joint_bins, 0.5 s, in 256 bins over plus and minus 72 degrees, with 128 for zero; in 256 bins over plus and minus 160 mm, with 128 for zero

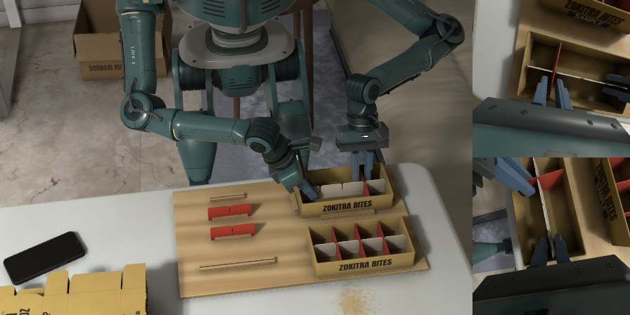R joints 47 7 -62 82 -121 73 -31, 442 111 44, 0 51 -86, 100 0 0, 16. L joints 31 54 -51 121 -138 83 56, 417 232 47, 33 -2 -95, 2 -100 3, 16. Torso joints 357. Base. Camera 1681 -139 1301, -74 5 -67, 11 99 -4

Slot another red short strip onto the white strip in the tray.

133 132 131 137 132 136 133 36 132 129 131 132 133 134 129 38 128 128 128 128
